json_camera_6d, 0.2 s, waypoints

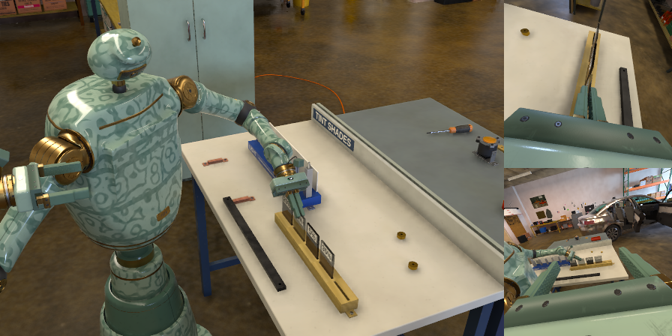R -356 24 1045, 91 -16 37, 41 43 -81, 110. L 144 138 1551, 29 90 -32, -93 20 -30, 4. Base. Camera 1025, -2 -86 -51
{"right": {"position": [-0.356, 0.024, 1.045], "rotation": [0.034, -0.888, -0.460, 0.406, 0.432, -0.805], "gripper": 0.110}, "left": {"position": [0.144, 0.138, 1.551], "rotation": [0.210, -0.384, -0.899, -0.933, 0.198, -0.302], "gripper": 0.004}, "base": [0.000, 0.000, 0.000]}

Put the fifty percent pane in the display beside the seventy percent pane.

{"right": {"position": [-0.356, 0.023, 1.045], "rotation": [0.034, -0.888, -0.459, 0.406, 0.432, -0.805], "gripper": 0.110}, "left": {"position": [0.145, 0.139, 1.551], "rotation": [0.210, -0.383, -0.899, -0.933, 0.198, -0.302], "gripper": 0.000}, "base": [0.000, 0.000, 0.000]}
